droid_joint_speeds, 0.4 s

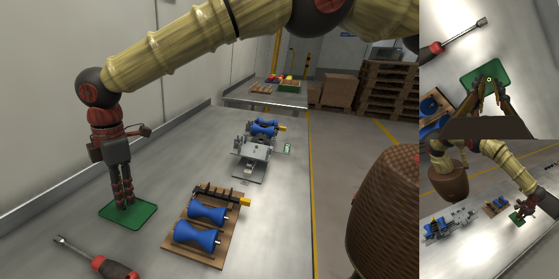R joints -46 61 12 44 0 63 -42, 599 584 43, 0 -1 -100, 100 -4 0, 20. Torso joints 276. Base. Camera 156 702 411, 65 -62 -44, -68 -74 3

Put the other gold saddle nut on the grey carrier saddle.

[0.00, 0.04, 0.01, -0.02, 0.02, -0.05, -0.13, 0.85, 0.000, 0.000, 0.000, 0.000]
